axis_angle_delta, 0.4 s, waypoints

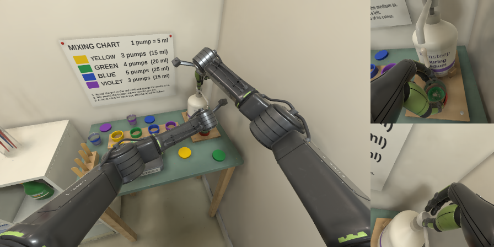R 756 -68 229, 25 -2 -97, 96 -15 25, 13, tips 16 27 127, 23 56 125, 6 56 125, -10 41 66, -22 39 60. L 645 -95 59, 28 -38 -88, -80 -61 1, 43, tips 15 -16 124, 24 -74 125, 6 -73 125, -10 -43 56, -22 -42 50. Base. Head 0 43. Camera 106 0 577, 73 0 -68, 0 -100 0

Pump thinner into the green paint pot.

right position: 0.0 -0.1 -2.4; rotation: -0.21 0.90 -0.39 0.1; gripper: 0.0; thumb: -0.1 1.4 -0.4; index: 0.0 0.0 0.0; middle: 0.0 0.1 0.0; ring: 0.0 0.0 0.0; little: 0.0 0.0 -0.1
left position: 0.0 0.1 -0.3; rotation: 0.84 0.52 0.14 0.3; gripper: 2.8; thumb: 0.0 -1.3 -0.1; index: -0.1 0.5 -0.1; middle: 0.0 0.5 -0.1; ring: 0.0 0.0 0.0; little: 0.1 0.0 0.0
base: 0.0 0.0 0.0
